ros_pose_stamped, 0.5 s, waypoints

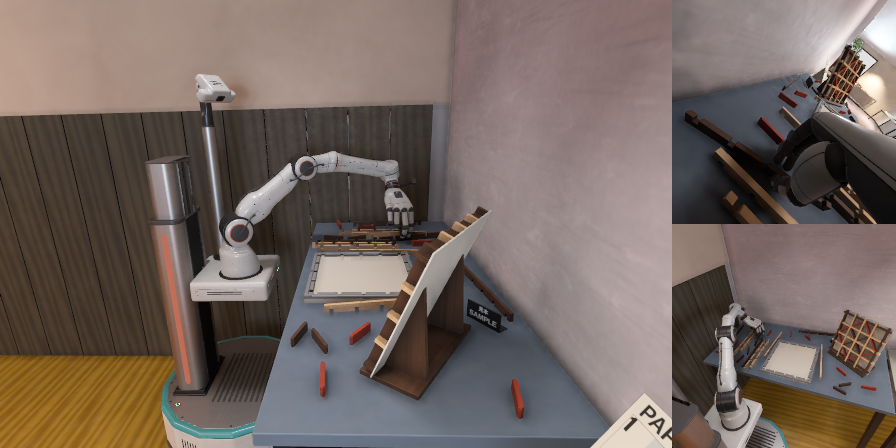R 728 174 35, 1 -7 -100, 20 -98 7, 17, tips 21 48 177, 34 86 178, 9 85 178, -14 57 94, -30 56 84. Base. Camera 504 -1375 554, -4 96 -29, 100 3 -3
pose: {position: {x: 0.7276, y: 0.1737, z: 0.0346}, orientation: {x: 0.994, y: 0.103, z: 0.003, w: 0.033}}
gripper: {position: 0.0166}
thumb: {thumb_x: 0.0214, thumb_y: 0.0476, thumb_z: 0.1765}
index: {index_x: 0.0338, index_y: 0.0856, index_z: 0.1781}
middle: {middle_x: 0.0086, middle_y: 0.0853, middle_z: 0.1781}
ring: {ring_x: -0.0139, ring_y: 0.0571, ring_z: 0.0940}
little: {little_x: -0.0303, little_y: 0.0557, little_z: 0.0845}
base: {forward: 0.0000, left: 0.0000, turn_left: 0.000}

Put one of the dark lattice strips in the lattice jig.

pose: {position: {x: 0.7278, y: 0.1735, z: 0.0201}, orientation: {x: 0.994, y: 0.103, z: 0.006, w: 0.033}}
gripper: {position: 0.0170}
thumb: {thumb_x: 0.0218, thumb_y: 0.0465, thumb_z: 0.1772}
index: {index_x: 0.0338, index_y: 0.0858, index_z: 0.1781}
middle: {middle_x: 0.0086, middle_y: 0.0855, middle_z: 0.1782}
ring: {ring_x: -0.0140, ring_y: 0.0571, ring_z: 0.0941}
little: {little_x: -0.0300, little_y: 0.0561, little_z: 0.0841}
